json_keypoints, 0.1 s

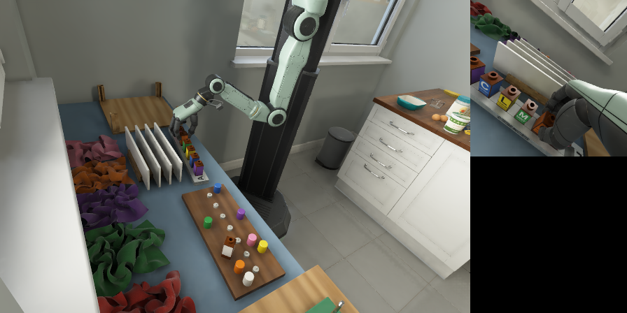R 383 -321 67, 3 -2 -100, 76 -65 3, 25, tips 20 33 148, 31 77 150, 8 76 150, -13 51 67. Base. Camera 1262 152 709, -79 -20 -58, -36 92 17
{"arm": {"points": [379.5, -319.6, 186.4, 366.6, -306.9, 65.7, 400.3, -336.0, 67.3], "thumb": [20.0, 32.9, 148.4], "index": [30.6, 77.2, 149.8], "middle": [8.0, 76.1, 150.0], "ring": [-13.4, 50.9, 67.3]}, "base": [0.0, 0.0, 0.000]}

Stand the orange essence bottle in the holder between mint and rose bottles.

{"arm": {"points": [378.9, -319.4, 181.5, 371.6, -311.6, 61.0, 394.1, -331.1, 62.1], "thumb": [21.6, 51.3, 143.4], "index": [29.5, 68.8, 147.6], "middle": [7.9, 65.5, 145.9], "ring": [-13.4, 50.9, 67.2]}}
